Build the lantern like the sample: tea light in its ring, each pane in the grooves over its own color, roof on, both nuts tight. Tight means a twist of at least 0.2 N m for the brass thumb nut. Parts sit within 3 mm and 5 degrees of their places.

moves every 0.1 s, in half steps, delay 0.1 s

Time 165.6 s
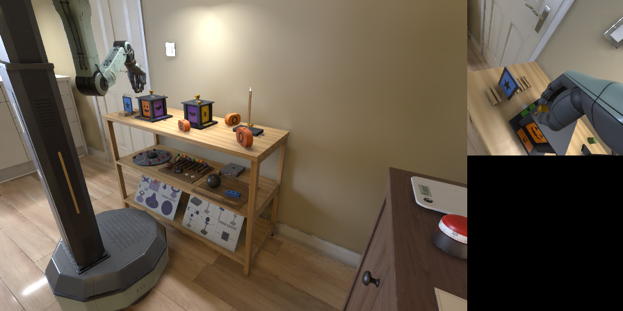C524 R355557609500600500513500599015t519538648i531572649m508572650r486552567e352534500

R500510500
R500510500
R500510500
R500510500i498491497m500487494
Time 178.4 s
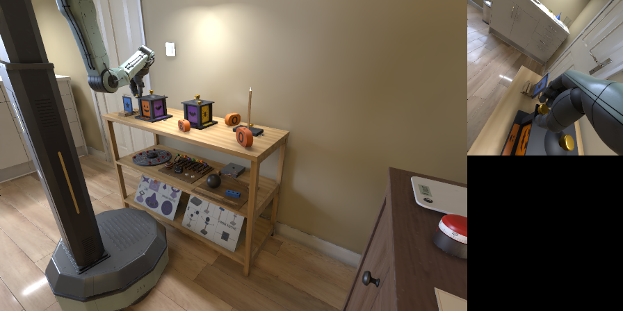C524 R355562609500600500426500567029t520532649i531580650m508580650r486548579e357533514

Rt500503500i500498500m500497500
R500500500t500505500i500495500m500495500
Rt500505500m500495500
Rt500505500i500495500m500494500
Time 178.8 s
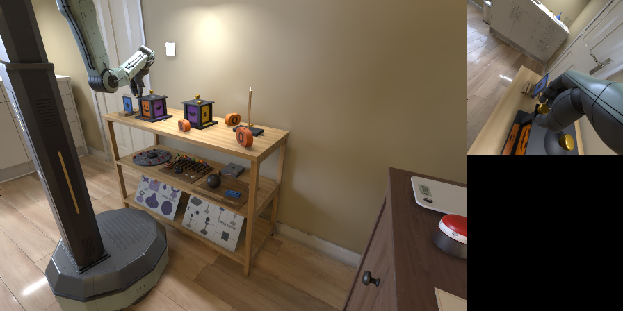C524 R355563609500600500426500567025t520534649i531578650m508577650r486548579e357533514

Rt500505500i500495500m500499500
Rt500499500i500495500
Rt500502499i500499500m500497499
Rt501515495i498494497m500490496r500500499
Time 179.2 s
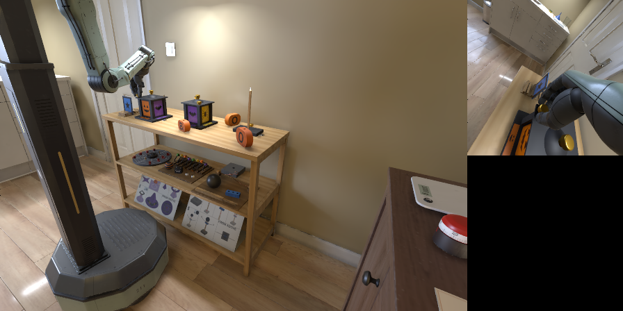C524 R355562609500600500426500567019t520537649i531573650m508576651r486548579e357533514

Rt503528490i497488495m499485493r500500496
Rt504535486i497484494m499482492
R500498500500506500500r500500496
R500498500500534500500t503533487r500500497
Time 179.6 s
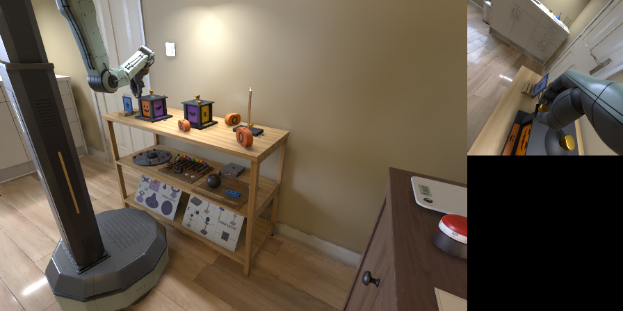C524 R355563609500600500426500568015t520539648i530572649m508574650r486548576e357533514

R500498500500560500500r500501497
R500498500500570500500r500501497
R502498499502572499500
R503498501502568499500t506533487i498487495r500501497
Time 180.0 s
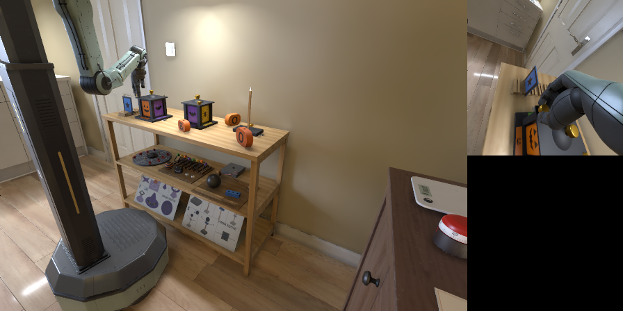C524 R354563608500600499462500593015t517539648i531570649m509575650r486549572e354534505

R503498501500564500500
R504498500500564500500t509532487m498480491r500501497
R504498500500564500500
R503498501499564498500
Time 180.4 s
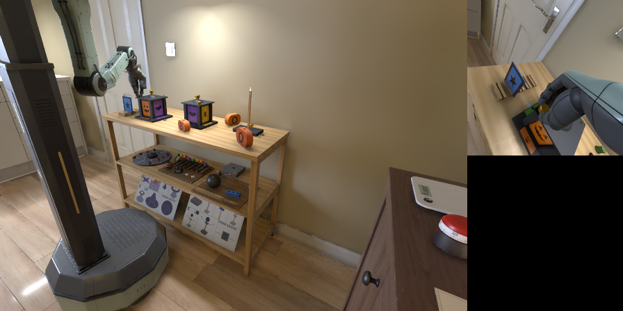C524 R354563608499600500510500600013t514541648i532570649m509575650r486550569e352534497

R503498501499564498500t512531487r500501499
R504496500500564500500
R506496499500568500500t515531487m498479490
R506498499497574499500
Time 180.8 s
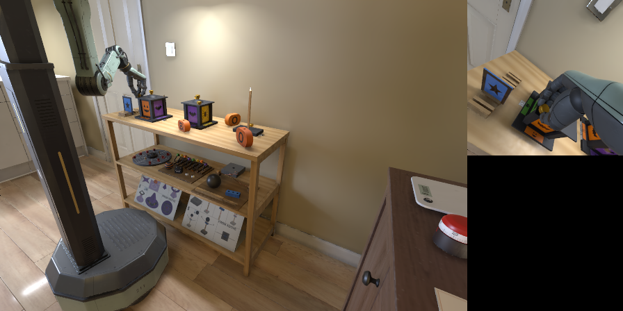C524 R354563609499600501554499584012t512541647i532568649m509576650r486551567e352534499

R506496499497576499500t517531487
R507496496497566499500
R508496493497540499500t522531487i497493496m498477489
hold
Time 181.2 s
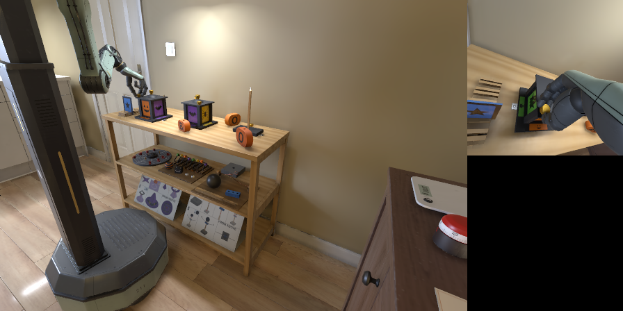C524 R353563610500600502587499550011t508541647i531565648m509577651r486551567e350534509

Rt524532487i497495498m497475489
Rt503530487i497493497m498479491
Rt495512495i499496498m499487495
R504498484t491491504i500497499m501501500
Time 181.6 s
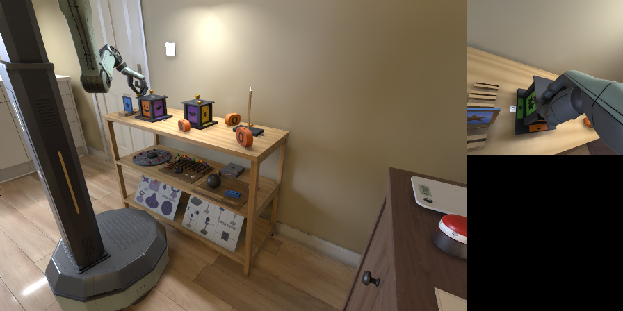C524 R354562611500600502588499547000t533559641i530567648m508573650r486551567e349533512

R502498485496502500500t490483506i501498499m501505501
R501498486t490482506i501499499m501505501
Rt490483505m501504500
Rt491485505i500499499m500503500
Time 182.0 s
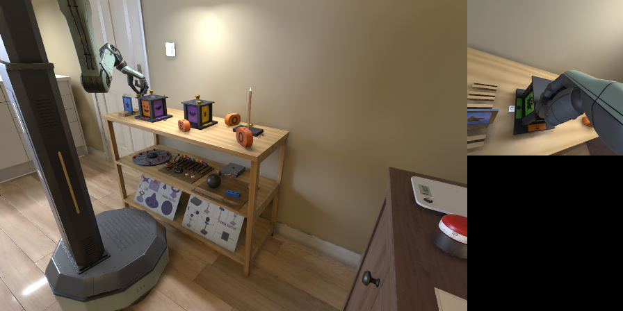C524 R355561610500600501589499546000t534555643i531568648m509577651r486551567e349533512

R500508488t489481505i500502499m500505500
R498510489t486474506i500507501m499505500r500498504
R498512489496488500500t484470506i501509501m499502499r500499506
R501508490497458499500t482476503i499509502m499499499r500500508
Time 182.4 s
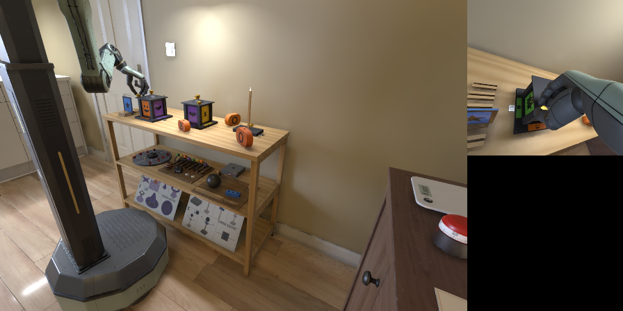C524 R354562609500600501588500547023t526536648i532572648m509583651r486550569e349533512

R499502498500434500500t494496501i499507502r500499507
R480500514500444500500t500506500i499503501r500499505
R463498524500464500500t504510500m500499500r500498504
R475500494500476500500
